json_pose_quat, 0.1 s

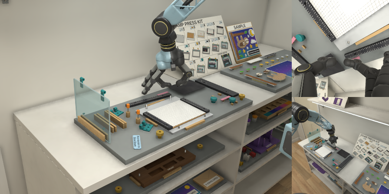R 774 205 923, 6 -24 -97, 38 90 -20, 18, tips 0 -22 158, 30 125 157, 0 19 160, -30 124 157. Base. Camera -283 802 1439, 83 -37 -43, -39 -92 3
{"arm": {"position": [0.774, 0.205, 0.923], "rotation": [0.051, 0.188, 0.975, -0.111], "gripper": 0.018, "thumb": [0.000, -0.022, 0.158], "index": [0.030, 0.125, 0.157], "middle": [0.000, 0.019, 0.160], "ring": [-0.030, 0.124, 0.157]}, "base": [0.000, 0.000, 0.000]}

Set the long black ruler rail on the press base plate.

{"arm": {"position": [0.776, 0.241, 0.922], "rotation": [0.020, 0.347, 0.933, -0.090], "gripper": 0.019}}
